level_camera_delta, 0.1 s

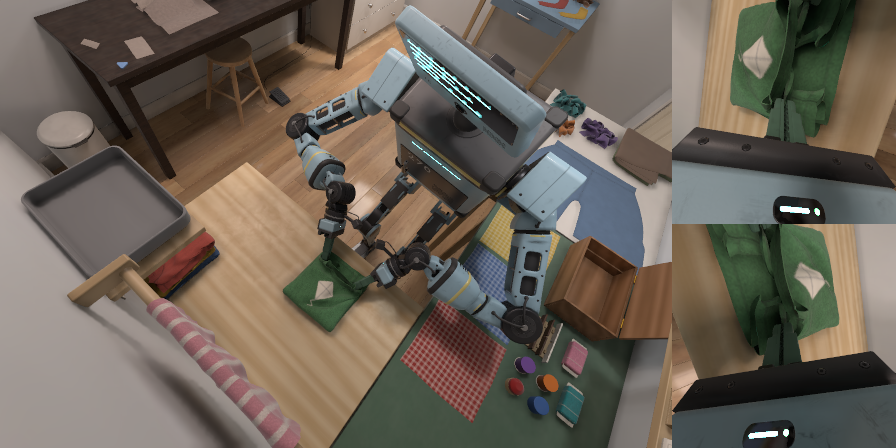R 94 913 372, -14 65 -75, -47 -71 -53, 2. L 198 915 279, -71 66 -24, 46 70 55, 3. Base. Camera 1709, 12 87 47, 99 -14 0

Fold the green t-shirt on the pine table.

R503500503498500502498 L504500503498500502498 B500500500
